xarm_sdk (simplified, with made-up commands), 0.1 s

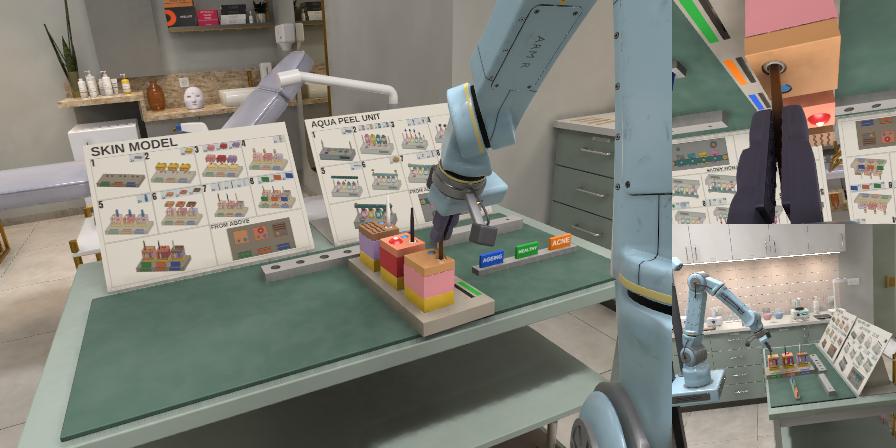R 484 -84 149, 42 2 -91, -7 100 -1, 5. Camera -77 265 409, 89 -30 -34, -34 -94 -7
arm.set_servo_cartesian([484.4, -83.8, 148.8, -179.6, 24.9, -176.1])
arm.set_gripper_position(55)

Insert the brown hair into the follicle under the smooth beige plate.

arm.set_servo_cartesian([484.3, -83.8, 144.9, -179.5, 24.9, -176.1])
arm.set_gripper_position(1)
